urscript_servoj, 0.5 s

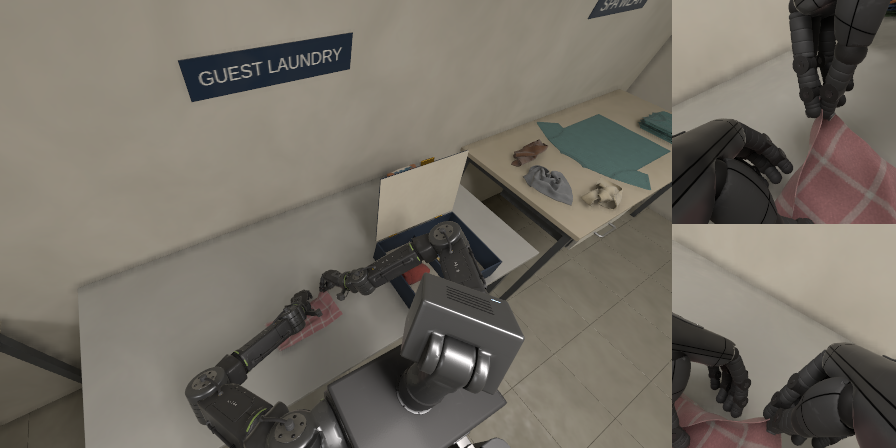R joints 82 36 -124 107 6 -37 120, 501 -48 94, 5 36 -93, 97 21 13, 0, tips 11 36 105, 19 42 105, 3 43 107, -11 39 102, -23 40 92. L joints 49 34 -88 97 16 -38 86, 491 7 41, -2 -41 -91, -98 20 -7, 40, tips 13 -13 105, 18 -66 105, 3 -66 105, -10 -66 102, -24 -67 92. Torso joints 804. Base. Camera 29 197 1116, 55 -32 -77, -46 -89 5
servoj([1.4359, 0.6246, -2.1584, 1.8728, 0.1034, -0.6458, 2.0888]) # right
rq_move(255) # right
set_thumb([0.011, 0.036, 0.105]) # right
set_index([0.019, 0.042, 0.105]) # right
set_middle([0.003, 0.043, 0.107]) # right
set_ring([-0.011, 0.039, 0.102]) # right
set_little([-0.023, 0.040, 0.092]) # right
servoj([0.8594, 0.5903, -1.5436, 1.6983, 0.2740, -0.6591, 1.5065]) # left
rq_move(130) # left
set_thumb([0.013, -0.013, 0.105]) # left
set_index([0.018, -0.066, 0.105]) # left
set_middle([0.003, -0.066, 0.105]) # left
set_ring([-0.010, -0.066, 0.102]) # left
set_little([-0.024, -0.067, 0.092]) # left
set_torso([0.804])
set_base([0.000, 0.000, 0.0000])

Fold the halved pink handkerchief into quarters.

servoj([1.4350, 0.6246, -2.1584, 1.8721, 0.1027, -0.6452, 2.0891]) # right
set_thumb([0.014, 0.050, 0.100]) # right
set_index([0.017, 0.035, 0.103]) # right
set_middle([0.004, 0.038, 0.104]) # right
servoj([0.8855, 0.5757, -1.5557, 1.6334, 0.3144, -0.6119, 1.4822]) # left
rq_move(129) # left
set_little([-0.023, -0.067, 0.091]) # left
set_base([0.000, 0.000, -0.0001])
